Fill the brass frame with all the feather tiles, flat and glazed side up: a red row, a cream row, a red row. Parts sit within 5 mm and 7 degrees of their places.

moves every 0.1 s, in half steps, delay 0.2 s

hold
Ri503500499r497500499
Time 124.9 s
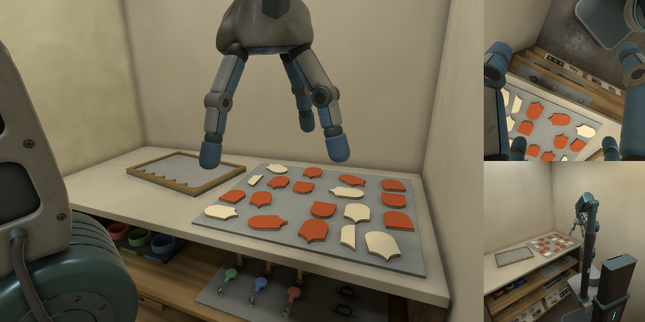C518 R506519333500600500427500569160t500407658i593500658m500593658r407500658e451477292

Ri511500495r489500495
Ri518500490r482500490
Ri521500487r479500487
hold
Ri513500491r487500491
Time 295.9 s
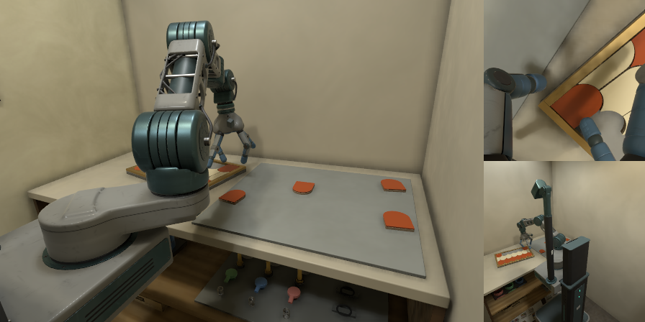C518 R492576479508599493419510557066t500457657i624500638m500543657r376500638e474486417

R610500418503486505500e555490429
R610498418505486507500e558498432
R610498418505488507500
R608500419503488505500
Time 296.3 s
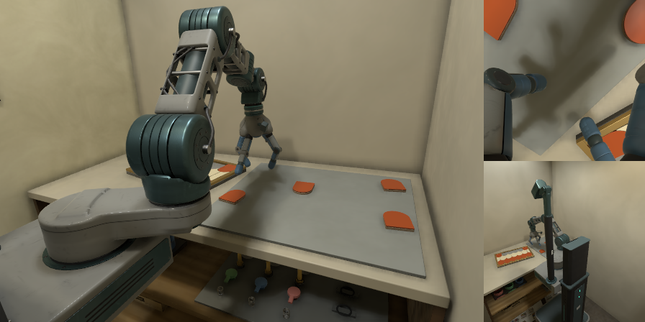C518 R518576459504600498412504548066t500457657i624500638m500543657r376500638e486483402

R596506427501488504500
R584512437501490504500
R559518457502494502500
R536518474502498500500
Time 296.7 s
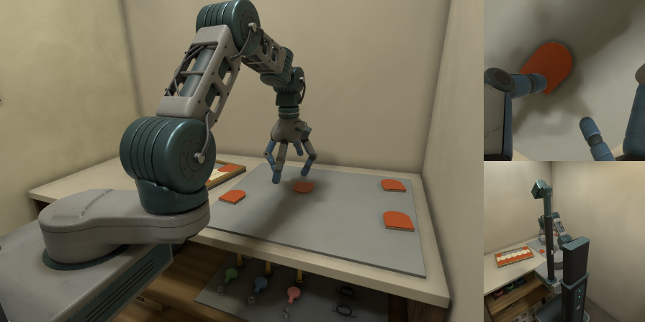C518 R537578445500600499409501541066t500457657i624500638m500543657r376500638e496484393

R516512489
R505504495500500500500
R500500500
hold
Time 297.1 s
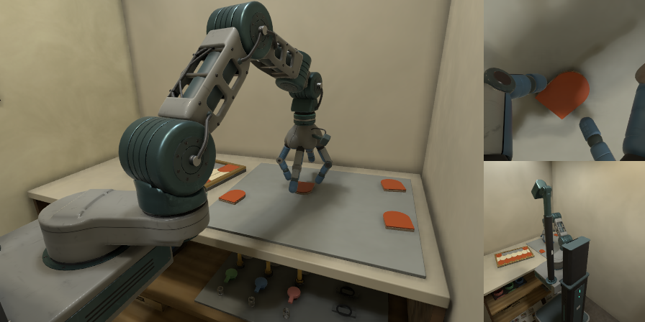C518 R540580442500600500408500540066t500457657i624500638m500543657r376500638e499485391

hold
hold
R500512500t500502500m500497500
R500526500t500505499i498500502m500492499r503500503
R500532500t500502500i499500500m500498500r499500500
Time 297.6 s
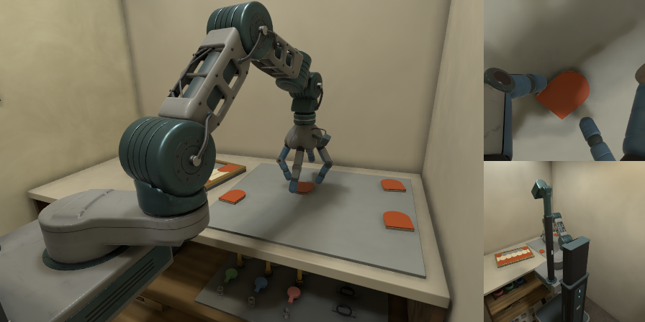C518 R540581442500600500408500540066t500457657i624500638m500542657r376500638e499485391

R500528500t500505499i499500501m500494499r502500502
R500516500t500500501i501500499m500502501r499500499
Rr499500499
hold
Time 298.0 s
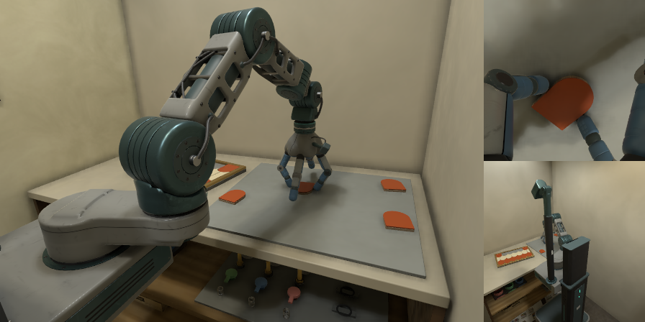C518 R540586442500600500408500540057t500462657i623500639m500538657r377500639e500487393

Rt500498501
Rt500504500m500496500
Rt500505500
hold
Rt500505500m500495500
Rt500501500
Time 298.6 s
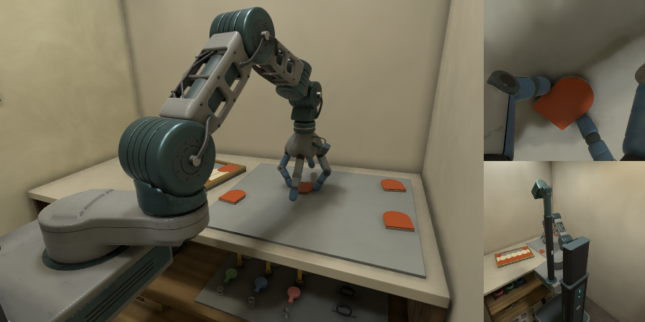C518 R541585442500600500408500540055t500464658i624500638m500538658r376500638e500487392

R498506500m500494500
Rt500504498m500495498r501500501
Rt500508497i497500502m500491497r505500504
Rt500511496i493500506m500487495r507500506
Rt500509497
Ri493500505r507500505
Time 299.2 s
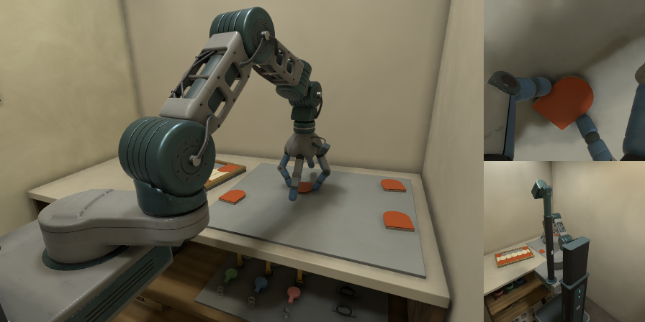C518 R540586443500600500408500540052t500465657i622500640m500536657r378500640e500487392

Rt500508498i493500505r507500505
R500502498i493500505r507500505
R500488498i493500505r507500505
R498474500i493500505r507500505
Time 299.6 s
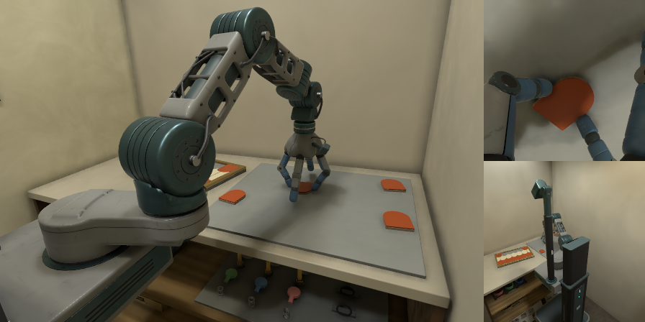C518 R540586443500600500408500540051t500466657i614500646m500536657r386500646e500487392

R488462508i493500504r507500504e489492494
R476460520500502500500i493500504r507500504
R452470537502504502500i493500504r506500503
R428482555502504502500i493500504r506500503
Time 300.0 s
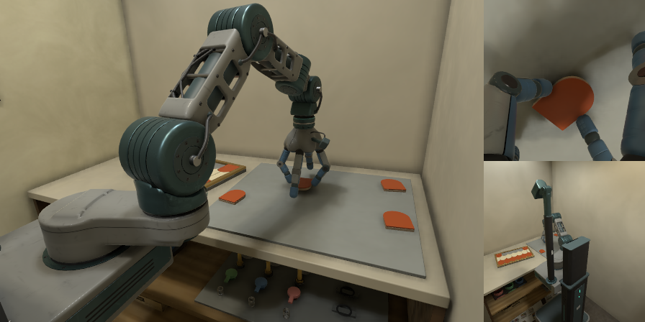C518 R538579444500600500409500541051t500466657i605500652m500536657r395500652e498485391

R409494570502506502500
R399498580501506504500r504500502
R394500581501506504500
R394500581501506504500
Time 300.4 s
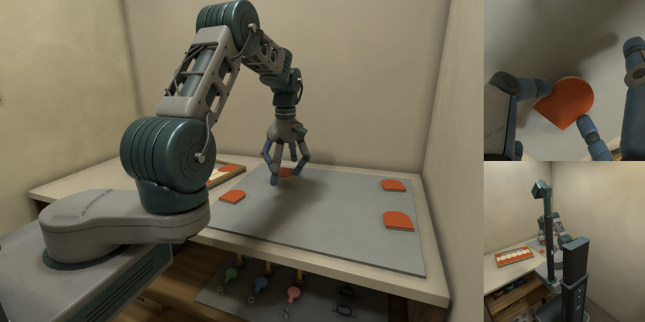C518 R522577456499600501410498544051t500466657i599500656m500536657r400500655e491483398

R392498581501508504500e462510550
R394500581501508504500e463516554
R394500583502508502500e459518555
R394500583504506503500e457516561
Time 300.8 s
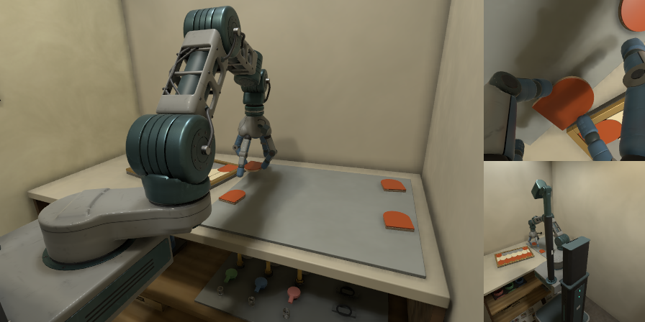C518 R497577476496600502413495550051t500466657i598500656m500536657r402500656e482485410

R392500581503506505500
R394500581503508505500
R394500581504508503500
R394498581504506503500
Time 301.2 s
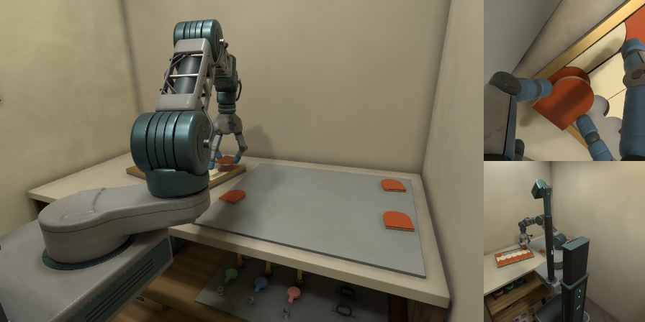C518 R477577491494600503416493554051t500466657i598500656m500536657r402500656e473488423

R394498581503506505500
R397502580503508505500
R404506573
R417508561502504502500e451536552
